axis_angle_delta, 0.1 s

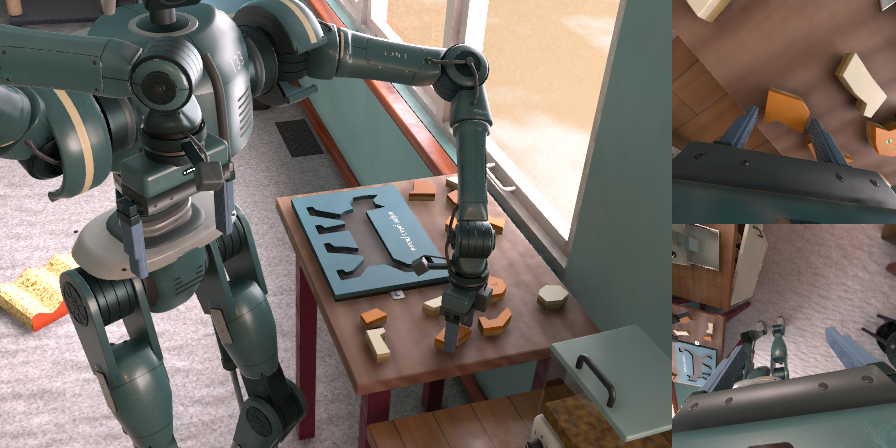R 386 -250 494, 0 0 -100, 0 -100 0, 110. L 416 311 30, -1 0 -100, -26 97 1, 71. Base. Camera 1052 -715 1070, -56 61 -56, 72 69 3

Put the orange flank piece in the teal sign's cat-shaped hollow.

right position: 0.0 0.0 0.0
left position: 0.0 0.0 -0.8; rotation: -0.30 -0.95 -0.04 0.1
base: 0.0 0.0 0.0
